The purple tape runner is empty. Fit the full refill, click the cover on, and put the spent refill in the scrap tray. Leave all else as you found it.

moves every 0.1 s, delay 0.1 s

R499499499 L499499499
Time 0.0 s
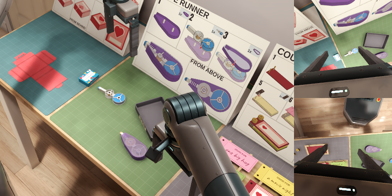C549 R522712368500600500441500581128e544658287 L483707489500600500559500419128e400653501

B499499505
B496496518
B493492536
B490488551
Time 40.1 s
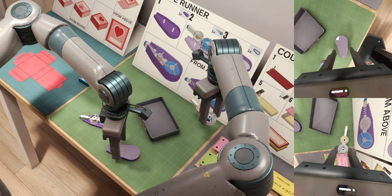C549 R553729430500600500583500555043e551660345 L484745410500600500481500402059e418668464

L499509499
hold
hold
hold
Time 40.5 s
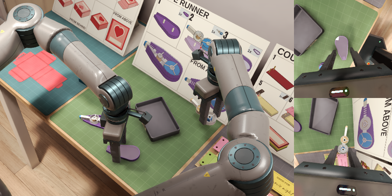C549 R553729430500600500583500555043e551660345 L484747410500600500481500402059e419670464

L498499500500500500460
L498499500500500500460
L499499500500500500460
L499499500500500500490
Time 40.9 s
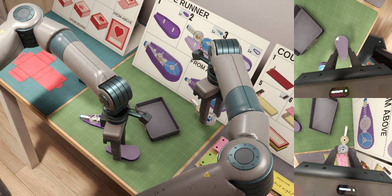C549 R553729430500600500583500555043e551660345 L484747410500600500481500402043e419670464

L499499499500500500490
L499499499500500500490
hold
L499499500
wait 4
L498488501
L496479504
L486477517e480486511
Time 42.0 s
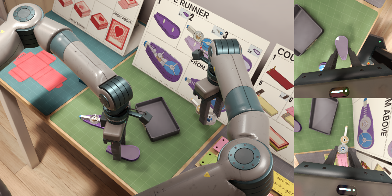C549 R553729430500600500583500555043e551660345 L484746410500600500481500402043e419670464

L475484532
L466492544
L463496549
L463497549
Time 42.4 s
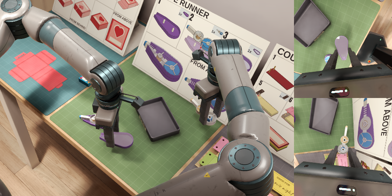C549 R553729430500600500583500555043e551661345 L477740420501600500481500402043e408666470

L466498546
L473500537e463503516
L480503525e473503511
L489503513e487501505
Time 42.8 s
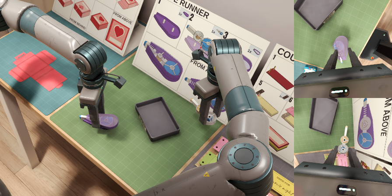C549 R553729430500600500583500555043e551661345 L465740436501600500481500402043e391667478

L495502505
hold
hold
L499499500
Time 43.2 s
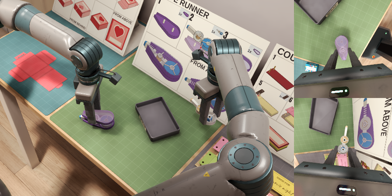C549 R553729430500600500583500555043e551660345 L463741440500600500481500402043e388667479

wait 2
L499500500
L499502500500500499500
L499504500
L498504499
L498504499
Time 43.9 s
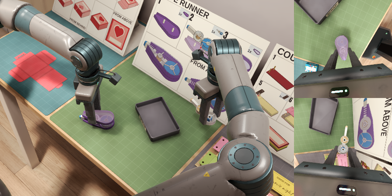C549 R553729430500600500583500555043e551660345 L463742440501600500481500402043e388668480

L499503499
L499504500
L499504500
L499504500
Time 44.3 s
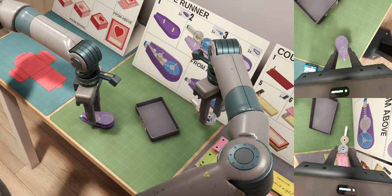C549 R553729430500600500583500555043e551660345 L463744440501600500481500402043e388669480

hold
hold
L499499499
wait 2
L499502500
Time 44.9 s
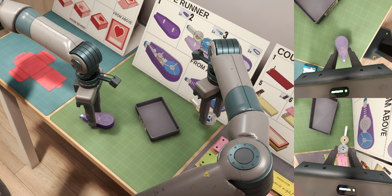C549 R553729430500600500583500555043e551660345 L463745440501600500481500402043e388670480

L499504500
L499507500
L499509500
L498511500
L498512500
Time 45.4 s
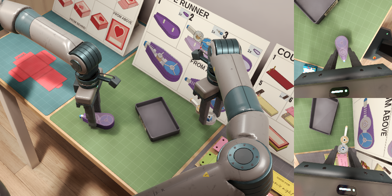C549 R552729430500600500583500555043e551661345 L463745440502600500481501402043e387670480

L498513500
L499511499
L499505499
L499499499
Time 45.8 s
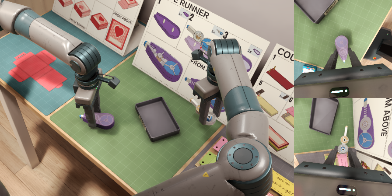C549 R552729430500600500583500555043e551661345 L463746440502600500481501402043e387671480

L499493499
L499489499
L499488499
hold
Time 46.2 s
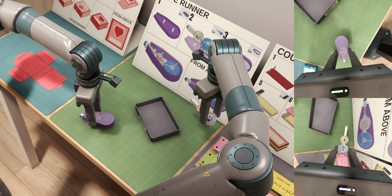C549 R553729430500600500583500555043e551661345 L463743440501600500481500402043e388669480

hold
hold
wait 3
R490500500 L499503500
R480501501500501500500 L499506500
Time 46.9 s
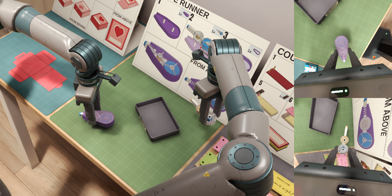C549 R553729430500600500583500555043e551660345 L463743440501600500481500402043e388669480

R466502503 L498507500
R455502504500502500500 L498505499500500500521
R446503504500502500500
R442504504500503500500
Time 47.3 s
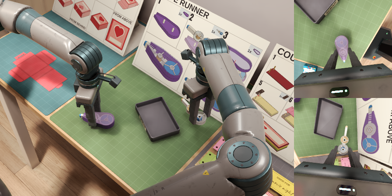C549 R543730431500600500584500554043e551660346 L463745440501600500481500402051e388670480

R443505504500503501500
R447505504e491496519 L499498500
R459507503 L499490500
R472508501500501501500 L498480501
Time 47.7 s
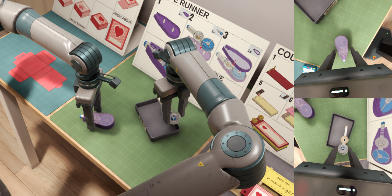C549 R523732433500600500586500551043e548658351 L462745440500600500481500402064e388671480

R486507500 L489471505
L477467509
R498500500 L465467514e461482506
L459468518e455483506
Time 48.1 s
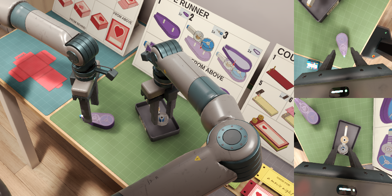C549 R516735433499600500586501550043e547658354 L458735442501600500481500402064e380664481

L458471518
L462475517
L470481512
L479486509
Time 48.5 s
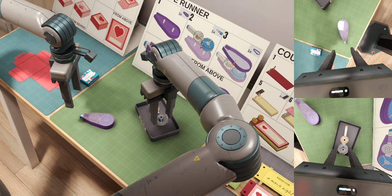C549 R516735433499600500586500550043e547658354 L445726447501600500481500402064e367660482

L489492504
L495496501
hold
hold
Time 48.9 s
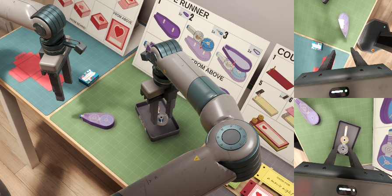C549 R516735433500600500586501550043e547658354 L440723450501600500481500402064e361659482

hold
hold
R500499499
R500500498
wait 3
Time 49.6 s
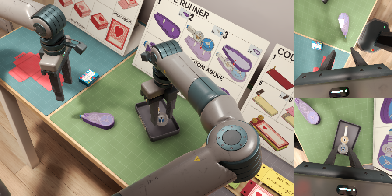C549 R516735433500600500586500551043e547658354 L440723450501600500481500402064e361659482

R500506499
R501513498
R502518498
R501519499
R500516499
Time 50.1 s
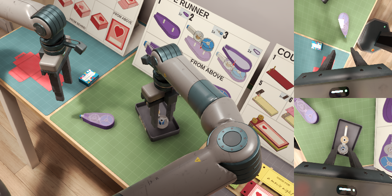C549 R517739433500600500586500551043e548661354 L440723450501600500481500402064e361659482

R499513499
R499508499
R499505499
hold
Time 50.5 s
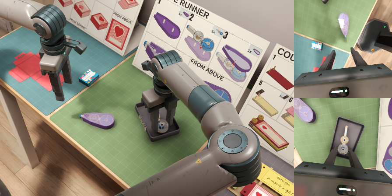C549 R517744433500600500586500551043e548664354 L440723450501600500481500402064e361659482

hold
hold
R499499499500500499511
hold
